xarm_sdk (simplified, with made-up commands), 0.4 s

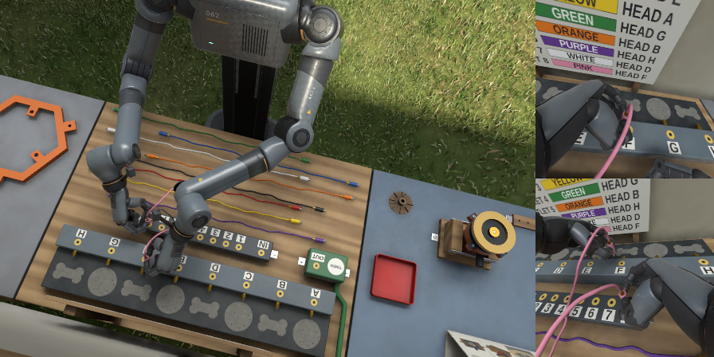R 620 -139 70, -2 69 -73, 98 -14 -17, 1, tips 17 34 107, 25 57 110, 6 45 63, -14 43 56. L 729 -97 100, 10 -68 -72, -93 -32 17, 2, tips 17 -33 108, 25 -57 109, 6 -45 63, -14 -43 56. Base. Camera 877 175 1236, -38 0 -92, -22 97 9
right.set_servo_cartesian([619.6, -138.8, 69.6, -166.9, -41.9, 72.8])
right.set_gripper_position(10)
right.move_thumb(16.5, 33.6, 107.4)
right.move_index(24.9, 57.4, 109.8)
right.move_middle(5.6, 45.0, 63.3)
right.move_ring(-13.6, 42.7, 56.1)
left.set_servo_cartesian([729.1, -97.3, 99.7, 166.8, -42.1, -62.4])
left.set_gripper_position(14)
left.move_thumb(17.1, -32.8, 107.6)
left.move_index(24.8, -56.9, 109.2)
left.move_middle(5.6, -45.0, 63.5)
left.move_ring(-13.5, -42.6, 56.3)
base.move(0.0, 0.0, 0.0)

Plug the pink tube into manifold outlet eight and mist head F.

right.set_servo_cartesian([619.8, -138.8, 68.4, -166.8, -41.8, 72.7])
right.set_gripper_position(0)
right.move_thumb(18.9, 40.8, 104.3)
right.move_index(23.9, 49.4, 104.8)
right.move_middle(5.6, 45.1, 63.3)
right.move_ring(-13.4, 42.2, 55.7)
left.set_servo_cartesian([728.3, -100.0, 96.8, 166.7, -42.1, -62.3])
left.set_gripper_position(5)
left.move_thumb(19.2, -39.3, 105.3)
left.move_index(23.8, -48.9, 104.2)
left.move_middle(5.6, -45.0, 63.6)
left.move_ring(-13.4, -42.5, 55.7)
